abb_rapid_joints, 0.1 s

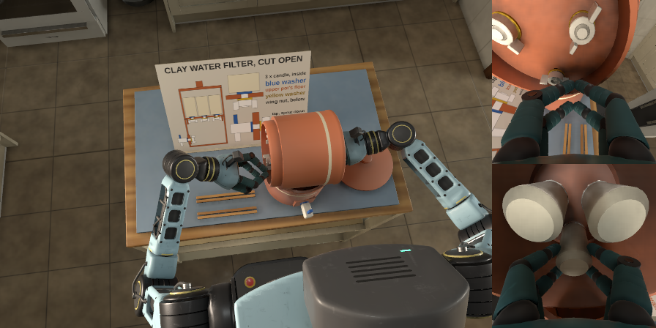R joints 14 45 -28 103 119 -64 16, 415 -77 1030, -3 97 -24, 100 0 -10, 35, tips 18 -26 131, 19 25 131, -19 24 130, -19 -24 130. L joints 6 25 -10 117 82 -89 38, 385 66 1026, -4 -85 -53, -100 -1 10, 0, tips 19 8 129, 19 -6 128, -19 -8 128, -19 6 128. Torso joints 793. Base. Camera 110 136 1941, 32 -4 -95, -13 -99 0
T_ROB_R: MoveAbsJ [13.7,44.7,-27.8,103.1,118.6,-64.4,15.9], vmax, fine, tool0;
T_ROB_R: g_MoveTo 34.8;
T_ROB_R: Set_thumb [18.3,-25.5,130.7];
T_ROB_R: Set_index [18.6,25.5,130.5];
T_ROB_R: Set_middle [-18.6,24.0,130.3];
T_ROB_R: Set_ring [-18.6,-23.6,130.4];
T_ROB_L: MoveAbsJ [5.5,24.8,-10.2,117.2,81.7,-88.8,37.9], vmax, fine, tool0;
T_ROB_L: g_MoveTo 0.0;
T_ROB_L: Set_thumb [18.5,7.8,128.6];
T_ROB_L: Set_index [18.6,-6.2,127.8];
T_ROB_L: Set_middle [-18.6,-7.8,128.2];
T_ROB_L: Set_ring [-18.6,6.0,128.0];
Set_torso [793.3];
Set_base [0.0,0.0,0.0];

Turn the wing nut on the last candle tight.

T_ROB_R: MoveAbsJ [13.6,44.7,-27.8,103.2,118.7,-64.3,16.0], vmax, fine, tool0;
T_ROB_R: g_MoveTo 20.2;
T_ROB_R: Set_thumb [17.3,-1.6,121.8];
T_ROB_R: Set_index [22.6,-10.4,112.6];
T_ROB_R: Set_middle [-14.6,-9.9,114.3];
T_ROB_R: Set_ring [-14.6,10.4,114.3];
T_ROB_L: MoveAbsJ [4.5,24.9,-10.3,116.8,81.3,-88.3,36.7], vmax, fine, tool0;
T_ROB_L: Set_thumb [18.5,-7.2,120.6];
T_ROB_L: Set_index [18.6,15.2,114.8];
T_ROB_L: Set_middle [-18.6,14.6,114.7];
T_ROB_L: Set_ring [-18.6,-16.5,114.5];
Set_base [0.0,-0.1,0.0];
